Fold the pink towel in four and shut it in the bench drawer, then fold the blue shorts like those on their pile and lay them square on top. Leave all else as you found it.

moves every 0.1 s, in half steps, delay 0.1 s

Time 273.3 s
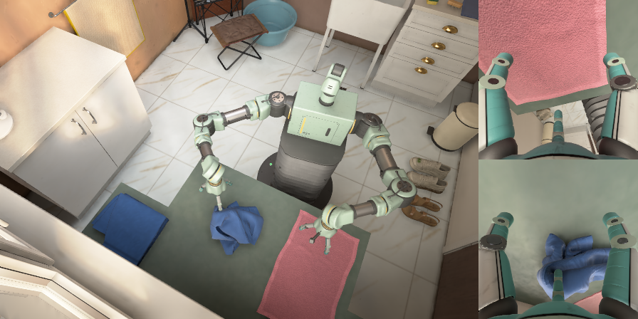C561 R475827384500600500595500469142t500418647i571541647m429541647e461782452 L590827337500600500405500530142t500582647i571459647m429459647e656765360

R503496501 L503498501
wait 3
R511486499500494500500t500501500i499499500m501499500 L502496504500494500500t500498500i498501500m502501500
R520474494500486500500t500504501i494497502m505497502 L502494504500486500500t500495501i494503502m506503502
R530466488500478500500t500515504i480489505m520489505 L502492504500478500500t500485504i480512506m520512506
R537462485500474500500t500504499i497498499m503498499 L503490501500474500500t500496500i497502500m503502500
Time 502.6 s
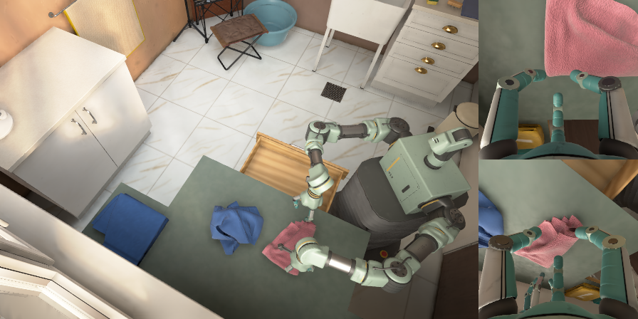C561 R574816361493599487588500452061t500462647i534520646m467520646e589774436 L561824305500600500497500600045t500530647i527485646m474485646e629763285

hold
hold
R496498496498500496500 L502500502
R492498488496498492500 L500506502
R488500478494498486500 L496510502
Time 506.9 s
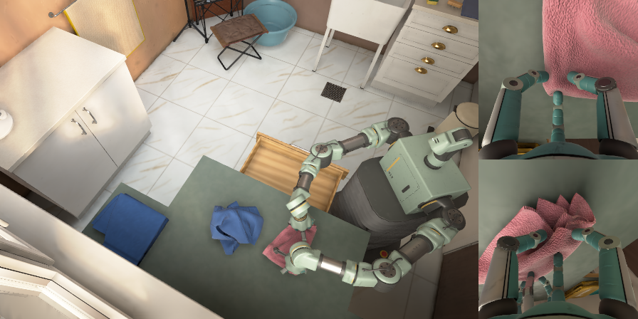C561 R574838343525596483585471456045t500472647i528516646m473516647e594788415 L558841305500600500497500600034t500525647i522488646m478487647e626773287

Rt500506500i496498500m504498500 Lt500495500i496502500m505503500
Rt500506500i496498500m504498500 Lt500494500i496502500m505503500
Rt500506500i496498500m504497500 Lt500494500i496502500m506503499
Rt500506500i496498500m504497500 Lt500494500i496502500m507504499
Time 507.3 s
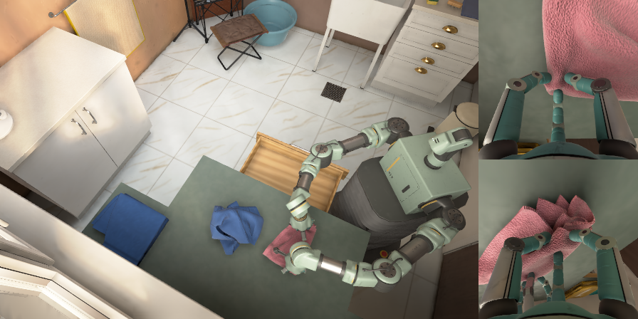C561 R574838343525596483585471456033t500480647i524514646m477513647e594788415 L558841305500600500497500600024t500519647i517490647m481489648e626773287

Rt500506500i496498500m505497500 Lt500494499i495503500
Rt500506500i496497500m505497500 Lt500493499i495503500m506503499
Rt500506500i496497500m505497500 Lt500493499i494503499m507504499
Rt500506500i496497500m505497500 Li494504499
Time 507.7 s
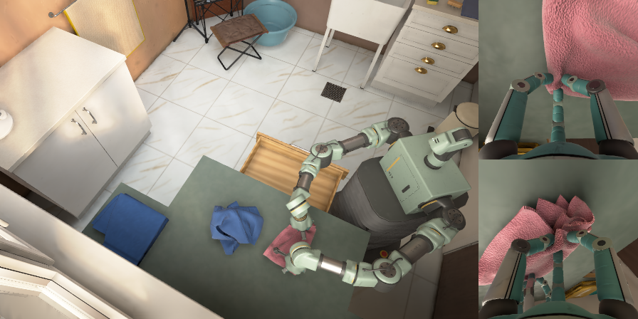C561 R574838343525595483585471456022t500487647i520512647m481510647e594788415 L558841305500600500497500600016t500513647i514492648m485491648e626773287

Rt500506500i495497500m506497500 Lt500493500i493504499m502501499
Rt500506499m506497499 Lt500499499m502501498
Rt500507499i495497499m507496499 Lt500497499i496503498m505503498
Rt500507499i494497499m507496498 Lt500485492i482511489m520511490
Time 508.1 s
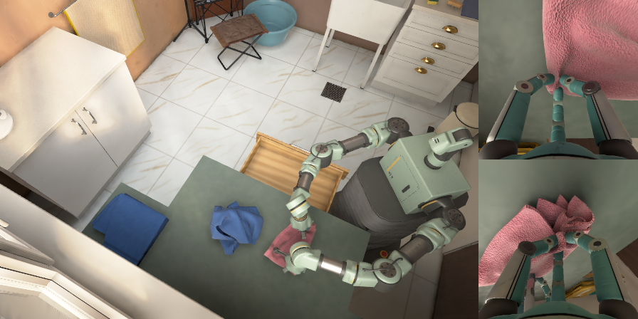C561 R574838343525596483585471456014t500492648i517510647m485509648e594788414 L558841305500600500497500600013t500511649i512492649m485491648e626773287

Rt500503499i494496499m505497498 Lt500475485i470518477m532518478
Rt500502498i494496499m503498498 Lt500468478i463522466m538522467
Rt500510495i491494495m512493494
Rt500522488i477487485m525485484 Lt500470479i465521467m535520469
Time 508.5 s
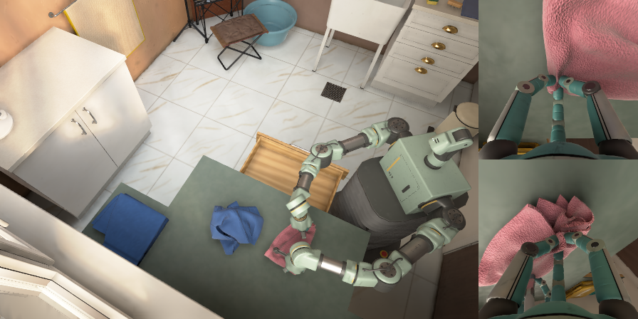C561 R574837343525596483585471456012t500493648i515509648m485509649e594788414 L558841305500600500497500600006t500509647i510494648m489494647e626773287

Rt500531479i467481473m536479471
Rt500531477i465478470m537477467
hold
hold
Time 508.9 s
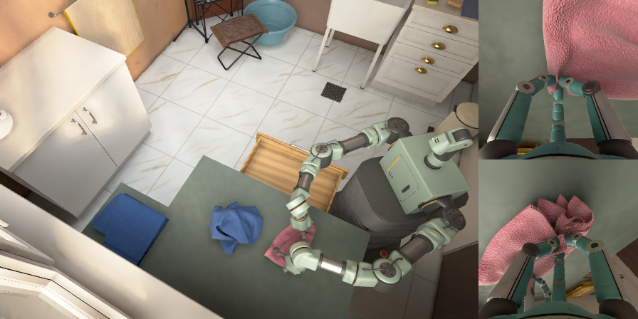C561 R574838343524596483585471456006t500497647i512510647m489509648e594788414 L558841305500600500497500600006t500509647i509494647m489494647e626773287

hold
R502492504 L500494500
R502486504 L500486500
R504480504 L502478500
R504474504 L502472500
R506468504 L502466500
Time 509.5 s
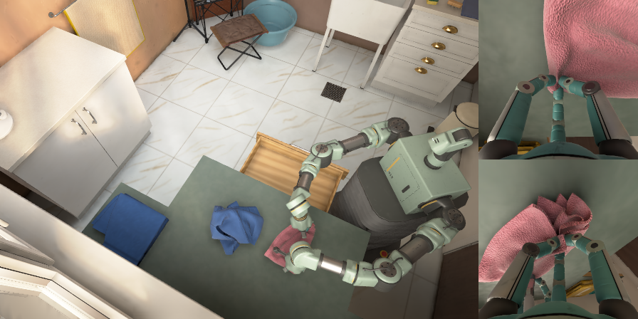C561 R574836343525595483585471456006t500497647i512510647m489509647e594786414 L558839305500600500498500600006t500509647i509494647m489494647e626772287

R504464502 L502460500
R506464502 L502458500
R504464502 L502458500
R504464504 L502460500
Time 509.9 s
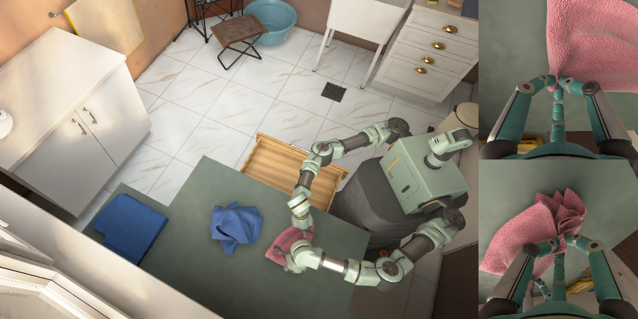C561 R574830343524596483585471456006t500497647i512510647m489509647e594783414 L558833305500600500498500600006t500509647i509494647m490494647e627768287

R504466504 L502460500
R506472504 L502466500
R504476502 L502472500
R504484502 L502480500
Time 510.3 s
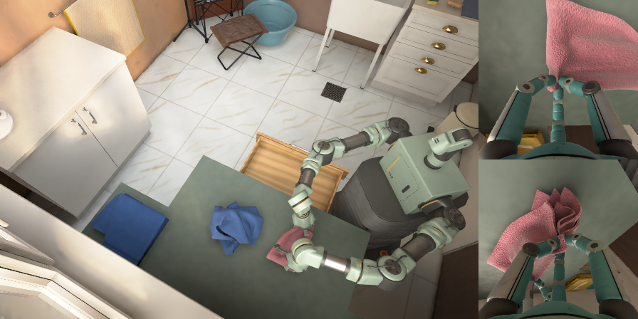C561 R574826343524596483585471456006t500497647i512510647m489509647e594780414 L558828305500600501498499600006t500509647i509494647m490494647e627765288

hold
hold
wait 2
R504490506500500502500 L504490502
R504484508502500504500 L504482504
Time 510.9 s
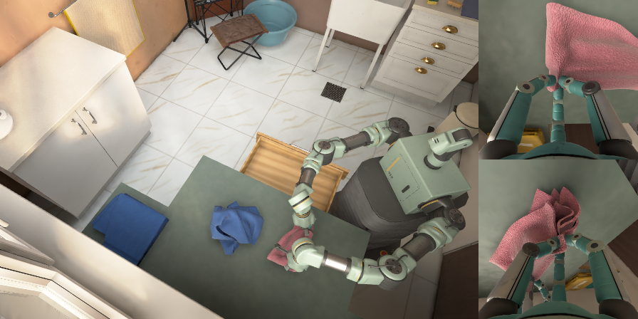C561 R574825343525595483585471456006t500497647i512510647m489509647e594779414 L558827305500600501498499600006t500509647i509494647m490494647e627764288

R504476510504500506500 L504474504500498500500
R506472510506500506500 L506470506
R506468510506498508500 L506466506
R506466512506498508500 L506464508498498502500
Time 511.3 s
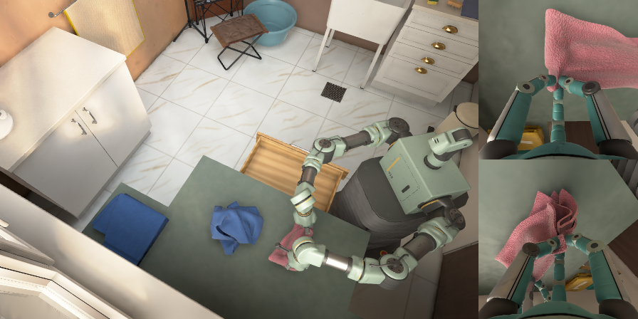C561 R574822344522597485585474455006t500497647i512510647m489509647e594777414 L559824306501600501497499600006t500509647i509494647m490494647e627763288

R506462512506498510500 L506462508498496502500
R506460514506498510500 L506460510
R506460514506498510500 L506456510
R506458514508498512500 L506456510500498500500
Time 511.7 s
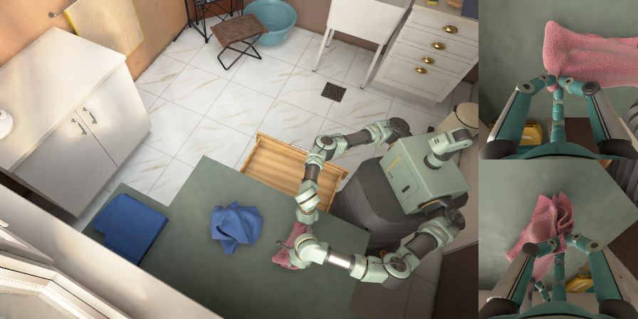C561 R574817345517598489587480455006t500497647i512510647m489509647e594772415 L559818307500600500495500600006t500509647i509494647m490494647e628760288

R506458514508498512500 L506456510
R506456514508498512500 L506454510500496500500
R506458514508498510500 L506454510
R506458514508498510500i467478471 L506456510
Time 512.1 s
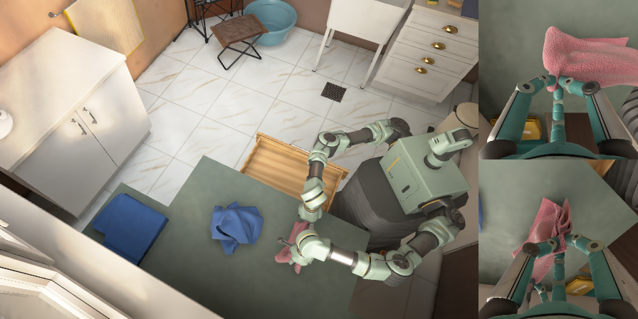C561 R575810347510599493589488456006t500497647i512510647m489509647e595765416 L560811309500600501494499600006t500509647i509494647m490494647e628755290

R506462514508498510500 L506458510498498500500
R506462512506498510500 L506460508
R504464512506498510500 L506462508498496500500
R504466512506498508500e506480496 L506464508
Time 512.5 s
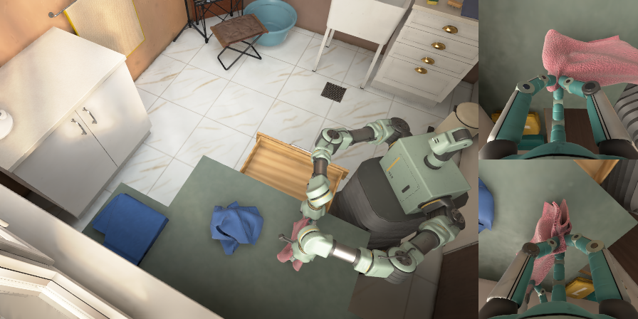C561 R575805348505600497590494456006t500497647i512510646m489509647e596761416 L560806310500600500494500600006t500509647i509494647m490494647e629752291

R504470512506498508500 L506470506
R506476510504498506500 L504474506
R504484506 L504482502
R504490506 L502488502
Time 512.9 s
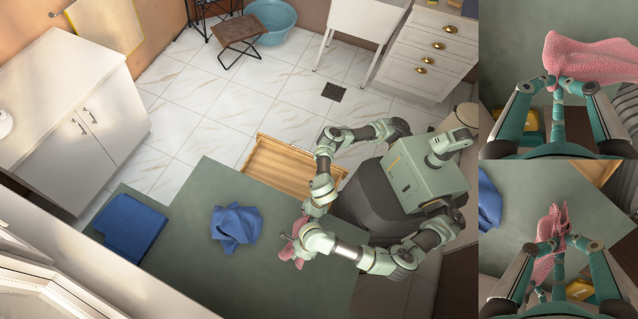C561 R575800350500600499590499457006t500497647i512510646m489509647e596757416 L561801312500600500492500600006t500509647i509494647m490494647e629749293

hold
hold
hold
hold
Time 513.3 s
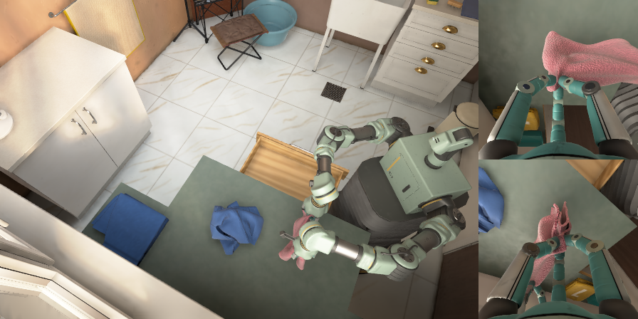C561 R575800350500600499590500457006t500497647i512510646m489509647e596756416 L561801312500600500492500600006t500509647i510494647m490494647e629748293

hold
hold
hold
hold
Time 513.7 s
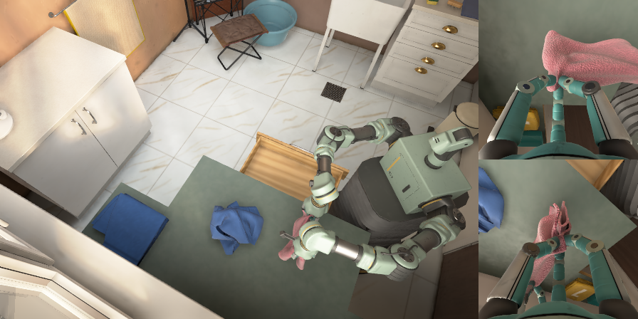C561 R575800350500600499590500457006t500497647i512510646m489509647e596756416 L561801312500600500492500600006t500509647i510494647m490494647e629748293

hold
hold
hold
hold
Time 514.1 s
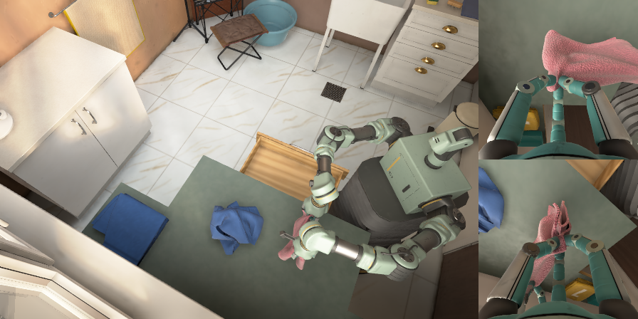C561 R575800350500600499590500457006t500497647i512510646m489509647e596756416 L561801312500600500492500600006t500509647i510494647m490494647e629748293

hold
hold
hold
hold
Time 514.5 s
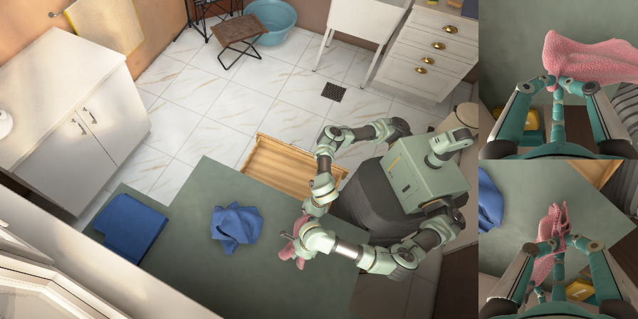C561 R575800350500600499590500457006t500497647i512510646m489509647e596756416 L561801312500600500492500600006t500509647i510494647m490494647e629748293

hold
hold
hold
hold
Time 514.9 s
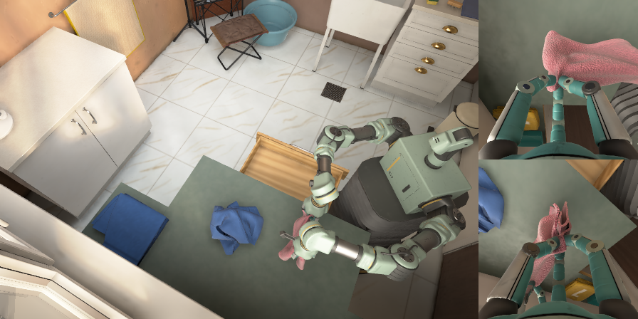C561 R575800350500600499590500457006t500497647i512510646m489509647e596756416 L561801312500600500492500600006t500509647i510494647m490494646e629748293

hold
hold
hold
hold
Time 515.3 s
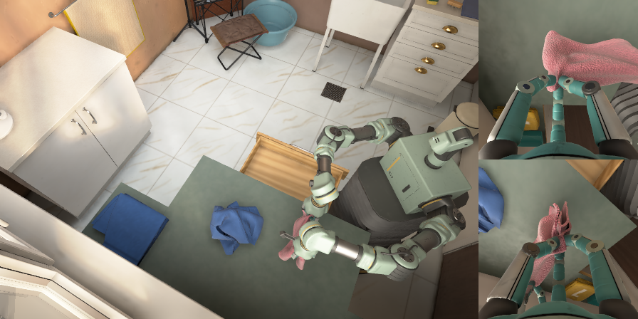C561 R575800350500600499590500457006t500497647i512510646m489509647e596756416 L561801312500600500492500600006t500509647i510494647m490494646e629748293

hold
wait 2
R498498506500494502500 L506496498500494502500
R494500510502488502500 L510494500500488502500
R490498512502484502500 L512494500500482502500
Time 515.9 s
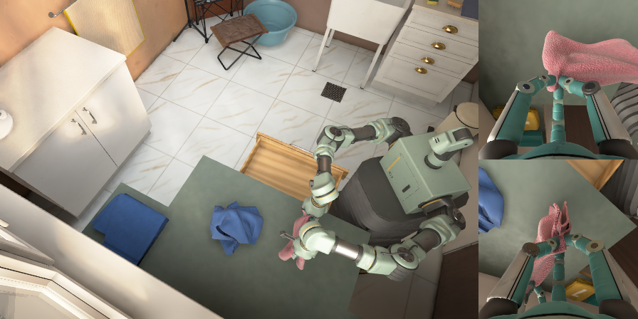C561 R575800350500600499591500458006t500497647i512510646m489509647e596756416 L561801312500600500492500600006t500509647i510494647m490494646e629748293

R488498514502480502500 L514494502500480502500
R486496516500478502500 L516496502500478504500
R486498518500476502500 L518496504500476504500
R484496518500476504500 L518496506500474504500
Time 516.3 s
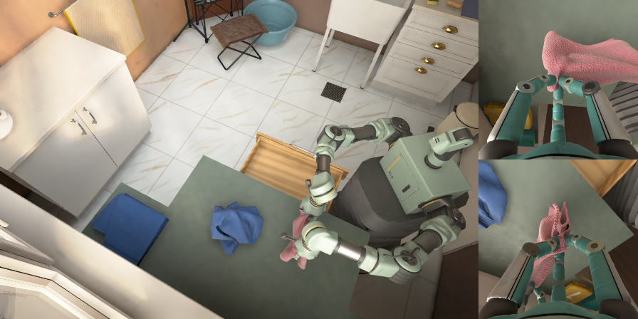C561 R573800351499600500594501467006t500497647i511510646m489509647e596756416 L563800312499600501482499598005t500509647i510494647m490494646e631748290

R484496516500474504500 L520496506500472504500
R482496516500472504500 L520496508500472504500
R482498518500472504500 L522496508500472504500
R480498518500472504500 L522496512500470506500e506512484
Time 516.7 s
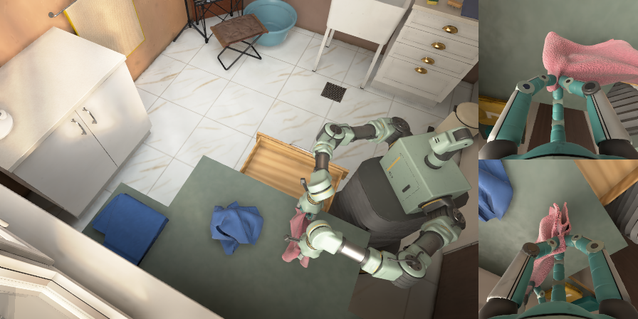C561 R570800353497600500598503480006t500497647i511510646m489509647e596755418 L565800313497600501468499595005t500509647i510494647m490494646e633748287

R480498518500470506500 L524496512500470506500
R480498518500470506500 L524496514500468506500
R480498518500468506500 L526496516500468506500
R480498518500468506500 L526496518500468506500
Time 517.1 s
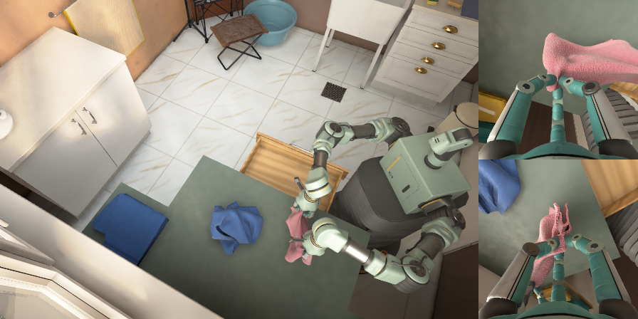C561 R566800355495600499600505496006t500497647i511511646m488508647e596754420 L569800315494600500454497589005t500509647i510495647m491494646e635749283

R480498516500466506500 L526496520500466506500
R480496516498466506500 L526496522498466506500
R480496516498466506500 L526496524498466506500
R480498516498466508500 L528498527498466506500
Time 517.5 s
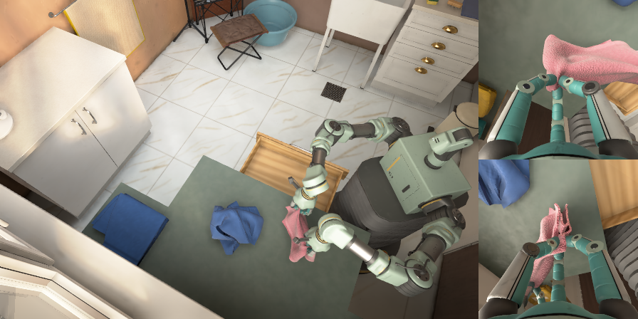C561 R563800357492600498599508514005t500497647i510511646m488508647e595754422 L572800317491600498439496579005t500509647i510495647m491494646e637750281

R480500514498466508500 L527498529498464506500
R480500514496464508500 L529500531498464506500
R480502514496464508500 L529500533496462508500
R482502514496462508500 L529502535496462508500
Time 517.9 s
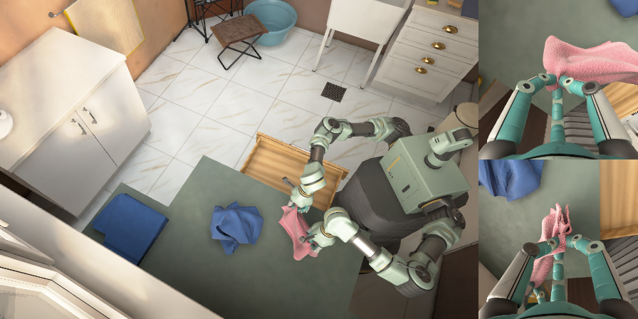C561 R559800359489599494593513534005t500497647i510511646m488508647e594755427 L576800322488599495424494564005t500509647i511495648m492493646e637750280

R482504512496462510500 L529504537496462508500
R484504512494464510500 L529504539496464508500
R486506512494464508500 L527506541494466508500
R488508514494466508500 L525506542494468506500
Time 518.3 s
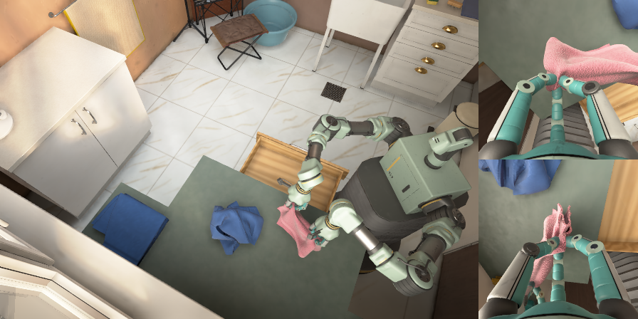C561 R556801360486598489584518551005t500497647i509512646m488507647e593756431 L581801327485598489412492548005t500509647i511496648m492493646e636749282

R490508516494468508500 L525508542494470506500
R492508518494472506500 L523508542494472506500
R494510518494476506500 L521510542494476506500
R498512522494480504500 L519512542496478504500
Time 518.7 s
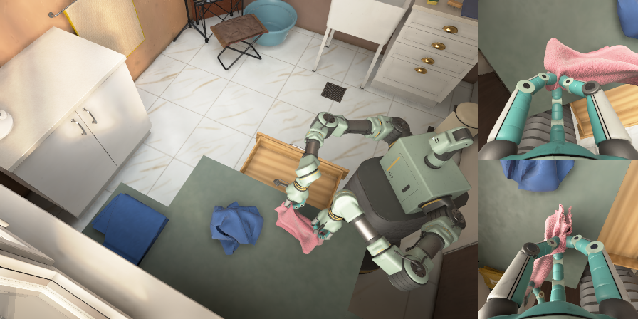C561 R554803362485597483573522564005t500497647i509512646m488507647e592758436 L584803334484597483406490533005t500509647i511496648m493493646e633749286

R500516524494482504500 L517516542496482504500
R501520528494484504500 L517520544496484502500
R501526532496486504500 L517526546496486502500
R503532534496488504500 L517532548496488502500
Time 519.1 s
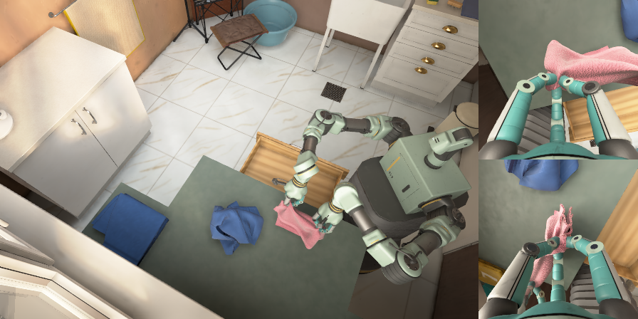C561 R554805365485597479567526570005t500497647i509512646m488507647e591761441 L586805340483597480404489524005t500509647i511496648m493493646e630749290

R505536536496488504500e493542546 L517536548496488502500
R507538536496490504500 L517536546496490502500
R507538538498490502500 L517538546498490502500
R507536538498492502500 L517536546498492502500
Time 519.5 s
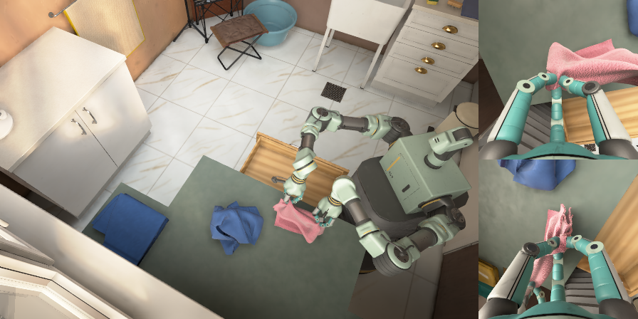C561 R555812371484596476561529574005t500497647i509512646m488507647e590768451 L589812348484596476402488517005t500509647i511496648m493492646e624753298

R507534538498492502500 L515534544500492502500
R509534536500494500500 L515532544500494500500
R507532536500494500500 L515532542500494500500
R507530536500494500500 L515532542
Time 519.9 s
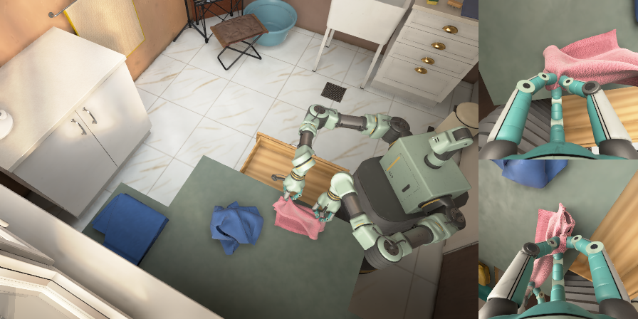C561 R556817377485596475558529576005t500497647i509512646m488507647e590772457 L591818355484596475402487513005t500509647i511496648m493492646e620757304

R509530536500494500500 L515530540500496500500
R509528536 L513528540500496500500
R509528534500496500500 L515528540500494500500e479536536
R509528534500496500500 L513528538e481534534
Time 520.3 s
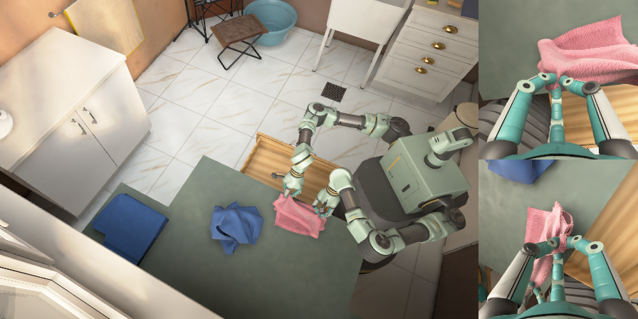C561 R557823383486596474555529578005t500497647i509512646m488507647e591775463 L593823362485595474401487511005t500509647i511496648m493492646e617760310

R509526534 L513526536500496500500
R507524532 L511524534
R507524532500498502500 L511524532500498500500
R507522530 L511522530
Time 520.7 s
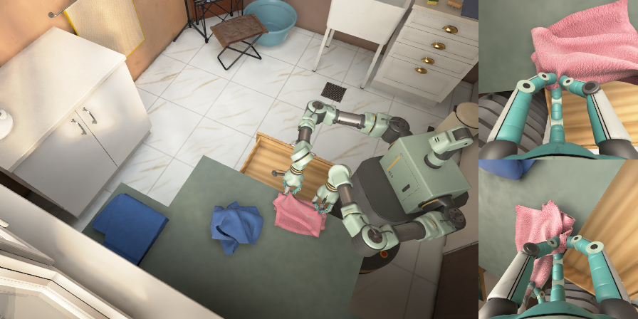C561 R558827387486596474554529579005t500497647i509512646m488507647e592778468 L594827367485595474401487509005t500509647i511496648m493492646e615764314

R507520528500498502500 L511522528500498500500
R508518526500498500500 L512518526
R508516522 L512518524
R506512516 L508512516
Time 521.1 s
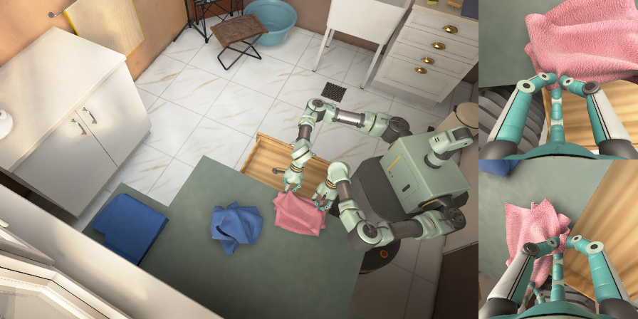C561 R559830392486595474553530579005t500497647i509512646m488507647e594780472 L595831372485595474401487508005t500509647i511496648m493492646e614767319

hold
hold
hold
hold
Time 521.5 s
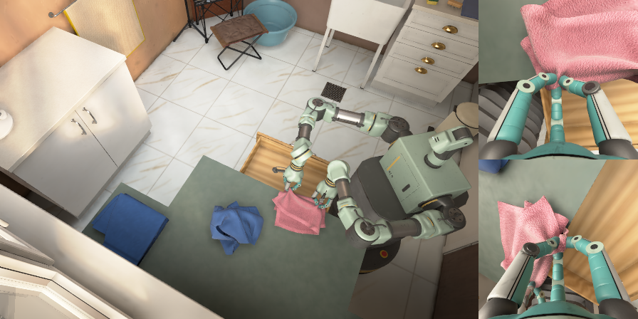C561 R560832394487596474553529580005t500497647i509512646m488507647e594781474 L596833374485595474401487508005t500509647i511496648m493492646e613768321

R502500506 L504500504
R504504510 L506504510
R506508516 L508510516502498498500
R508512520502500500500 L510512518
R508514522 L510514518
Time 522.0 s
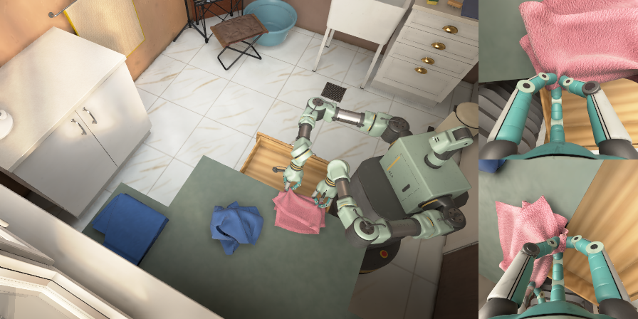C561 R560833396487595474553530579005t500497647i509512646m488507647e595782476 L596834376486596474401487508005t500509647i511496648m493492646e612770323

R508516522 L512514520
R510516524502500500500 L512516522
R510518526 L512518524502500500500
R510518526502500500500 L512520526
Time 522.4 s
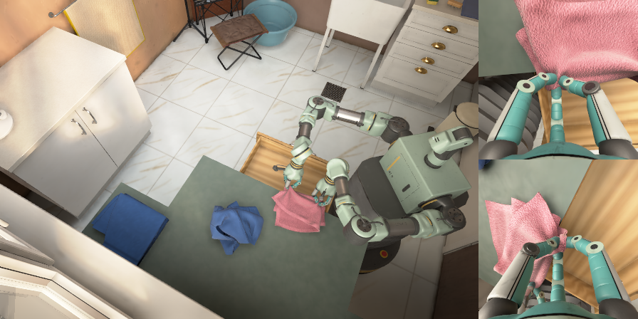C561 R561836399487596474553529580005t500497647i509512646m488507647e596783479 L597836379486596474401488507005t500509647i511496648m493492646e612771325

R510520526 L512522526
R509522528502500498500 L513522528502500498500
R511524530504500498500 L513522528504500498500
R511524530 L513524530
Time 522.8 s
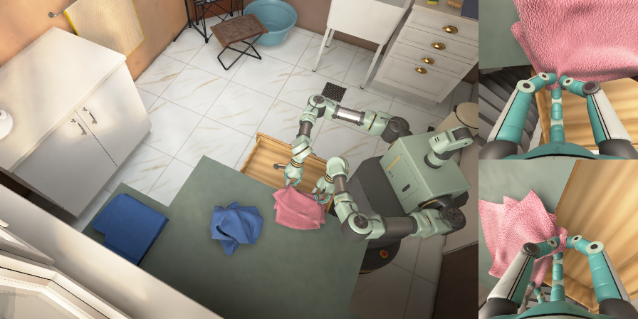C561 R563840404487596475553528580005t500497647i509512646m488507647e598785483 L599840384487596475401488507005t500509647i511496648m493492646e611775330

R511524530504500500500 L513526528504500498500
R511526530504500498500 L513528528504500498500
R511528530504500498500 L513528530504500498500
R513530532504500498500 L515530530504500498500
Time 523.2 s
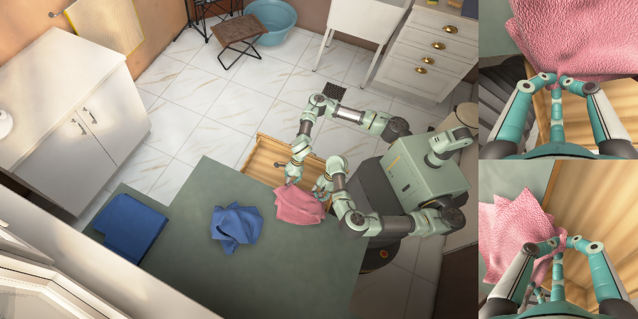C561 R564844408488597477553526580005t500497647i509512646m488507647e600787486 L600844389488597477401489507005t500509647i511496648m493492646e611778333

R513530532506500498500 L515530530504500498500
R513530532506500498500 L515530530506500496500
R513530532506500498500 L515528530506500496500
R511528532506500498500 L515528530506500496500
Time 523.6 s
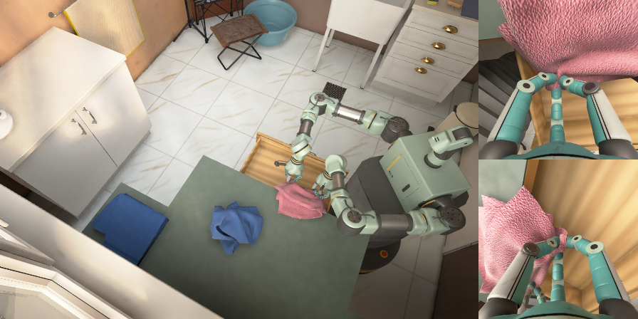C561 R566850414490597480554523581005t500497647i509512646m488507647e602789490 L602850394489597480401490507005t500509647i511496648m493492646e611784337

R513528532506500496500 L515528532508500496500
R513526534508500496500 L515528532508500496500
R513526534508500496500 L515526532508500496500
R513526532510500496500 L515526532508500496500
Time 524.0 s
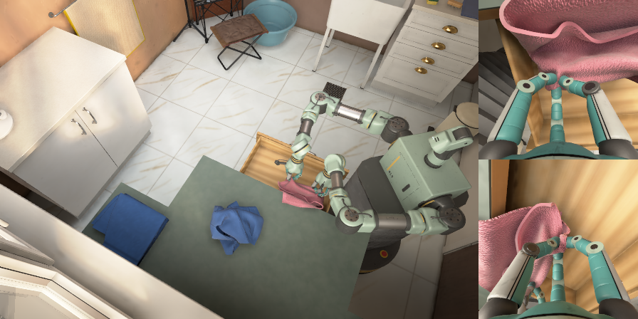C561 R568854419491598482554519582005t500497647i509512646m488507647e604790492 L604854399491598483401492506005t500509647i511496648m493492646e611788339

R513524532510500496500 L515524534510500496500
R513524534510498496500 L515524532510500494500
R513522534510498496500 L515522532510500494500
R513520532510500496500 L515520532510500494500
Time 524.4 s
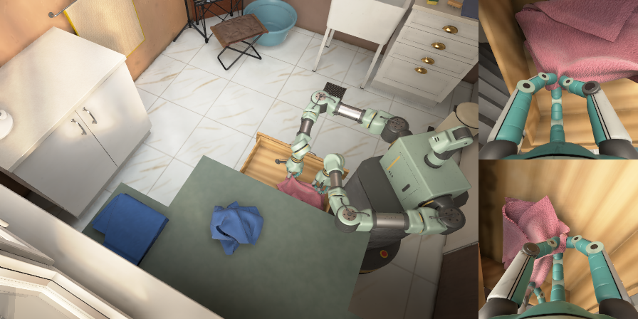C561 R570858424494599487555514583005t500497647i509512646m488507647e605791494 L606858405493599487400494506005t500508647i511496648m493492646e612793342

R513520532510500494500 L517520532510500496500
R515518530 L517518530510500496500e508538514
R515518530508500496500 L517518528508500496500
R515516528508500496500 L517516528508500496500
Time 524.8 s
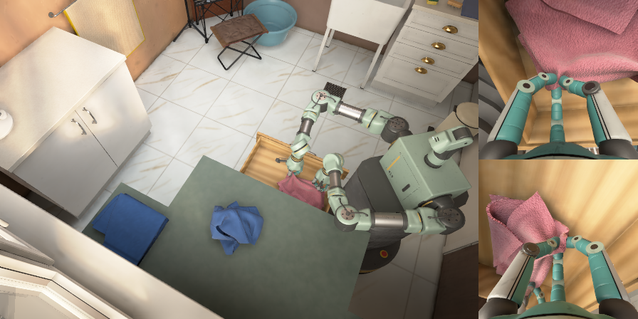C561 R572862430497600492555508583005t500497647i509512646m488507647e606791496 L608862410496600492400496506005t500508647i511496648m493492646e613798345

R513514528 L518514526506500496500
R514514526506500498500 L516514526506500496500
R514512526506500498500 L516512524506500496500
R512510524506500498500 L516512524506500496500
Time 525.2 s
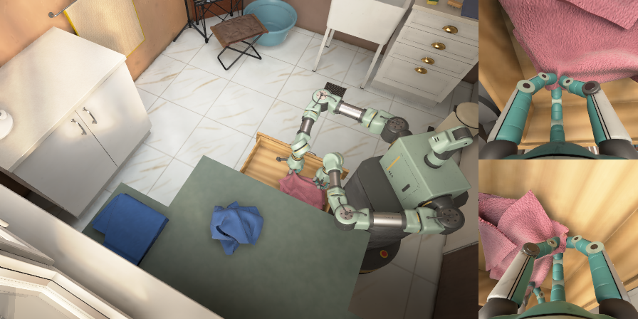C561 R574865434498600496555505583005t500497647i509512646m488507647e608792498 L610865415498600496400498506005t500508647i511496648m493492646e614802347

R512508522506500498500 L516510522506500498500
R512508520506500498500 L514508520506500498500
R510508518 L512506516
R508504512 L510504510
